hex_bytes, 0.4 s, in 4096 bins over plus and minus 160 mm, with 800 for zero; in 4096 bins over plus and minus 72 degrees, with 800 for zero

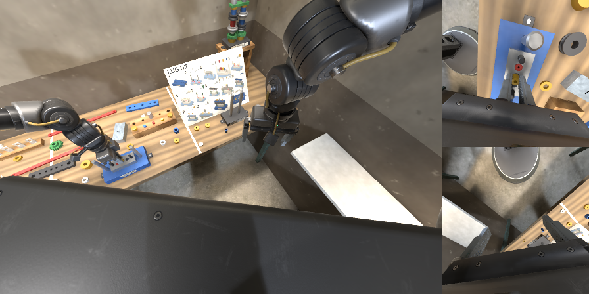R 134 401 246, 0 100 0, -99 0 12, 110. L -458 625 279, 1 100 -2, -47 2 88, 15. Base. Camera 699, 0 88 48, 100 0 0

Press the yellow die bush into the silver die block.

8008008008008008000007FD80A8468A37F7802FFF800800800
